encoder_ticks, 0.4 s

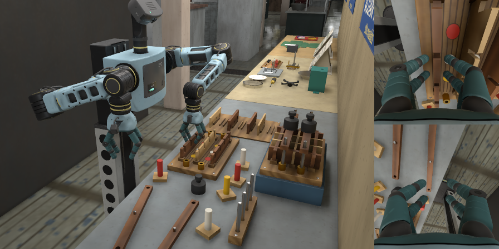R joints 103 114 -81 119 -85 110 -15, 272 -501 217, 0 0 -100, -94 -34 0, 38, tips 19 -27 131, 19 27 131, -19 27 131, -19 -27 131. L joints 100 10 -109 114 -88 70 102, 312 -30 63, 0 -1 -100, 100 -1 0, 27, tips 19 22 131, 19 -22 131, -19 -22 131, -19 22 131. Torso joints 686. Base. Camera 797 -1253 693, -36 85 -39, 92 39 0
3216,3346,1122,3400,1085,3302,1882,38,19,-27,131,19,27,131,-19,27,131,-19,-27,131,3190,2166,805,3350,1049,2841,3203,27,19,22,131,19,-22,131,-19,-22,131,-19,22,131,686,0,0,2048

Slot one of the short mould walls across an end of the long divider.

3216,3346,1122,3400,1085,3302,1883,38,19,-27,131,19,27,131,-19,27,131,-19,-27,131,3233,2224,850,3378,1106,2883,3165,28,19,22,131,19,-22,131,-19,-22,131,-19,22,131,686,0,0,2048
